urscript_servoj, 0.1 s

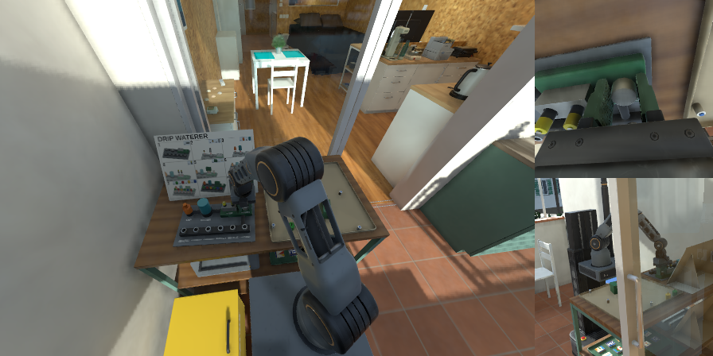R joints -26 35 105 0 40 29, 469 197 45, 0 0 -100, -6 -100 0, 32. Torso joints 486. Base. Head -7 47. Camera 19 157 693, 68 -8 -73, -12 -99 0
servoj([-0.4496, 0.6061, 1.8328, -0.0002, 0.6988, 0.5085])
rq_move(169)
set_torso([0.486])
set_base([0.000, 0.000, 0.0000])
set_head([-0.1234, 0.8195])

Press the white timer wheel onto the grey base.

servoj([-0.4501, 0.6067, 1.8322, -0.0012, 0.6992, 0.5096])
rq_move(137)
